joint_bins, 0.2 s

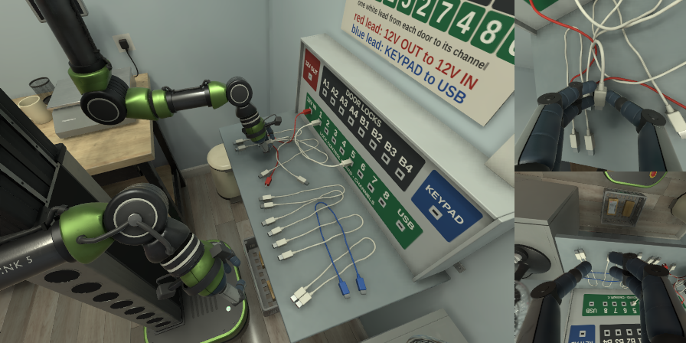R joints -9 -51 140 -42 -71 -77, 248 -261 166, 36 8 -93, -21 98 0, 23, tips 0 -21 146, 12 20 147, -12 20 147. L joints -7 -11 102 21 -76 69, 474 177 60, 46 26 -85, -21 -89 -39, 11, tips 0 14 144, 12 -13 146, -12 -14 146. Torso joints 822. Base. Camera 267 -428 657, 16 62 -76, 95 -30 -5

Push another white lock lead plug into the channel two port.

128 128 128 128 128 128 47 128 128 128 128 128 128 128 128 128 124 129 126 104 121 70 0 128 128 128 128 128 128 128 128 128 128 128 128 128
